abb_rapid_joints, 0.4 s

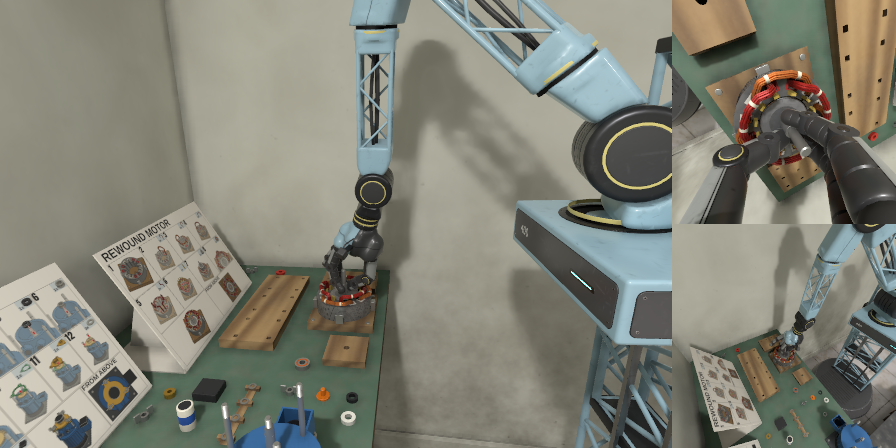R joints 17 40 -14 135 -22 -13 24, 508 -273 848, 24 -20 -95, 85 -44 31, 0, tips 0 -4 174, 30 4 175, 0 15 179, -30 94 176. Torso joints 564. Base. Camera 438 639 1292, 10 -95 -30, -99 -10 -4
MoveAbsJ [16.6,40.0,-14.3,135.0,-21.7,-12.8,23.8], vmax, fine, tool0;
g_MoveTo 0.0;
Set_thumb [0.0,-4.0,173.6];
Set_index [30.3,4.0,175.1];
Set_middle [0.0,15.0,178.5];
Set_ring [-30.3,93.9,175.9];
Set_torso [563.7];
Set_base [0.0,0.0,0.0];

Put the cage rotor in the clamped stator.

MoveAbsJ [16.8,40.4,-14.2,135.1,-21.7,-13.6,23.8], vmax, fine, tool0;
Set_thumb [0.0,7.8,167.4];
Set_index [30.3,-1.9,172.4];
Set_middle [0.0,0.7,172.0];
Set_ring [-30.3,93.6,176.6];
Set_base [0.1,0.0,0.0];
